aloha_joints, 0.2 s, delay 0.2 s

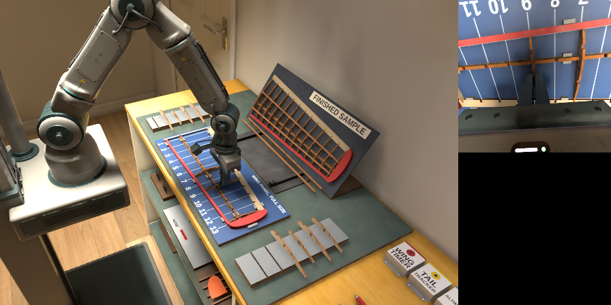R joints 18 32 -10 120 11 29 -37, 446 -193 44, 0 0 -100, 0 100 0, 3. Torso joints 539. Base. Camera 66 -926 801, 37 69 -62, 89 -46 2
[0.319, 0.551, -0.177, 2.093, 0.200, 0.511, -0.646, 0.02, 0.539, 0.000, 0.000, 0.000]

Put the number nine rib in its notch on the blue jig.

[0.314, 0.552, -0.179, 2.095, 0.196, 0.506, -0.644, 0.00, 0.539, 0.000, 0.000, 0.000]
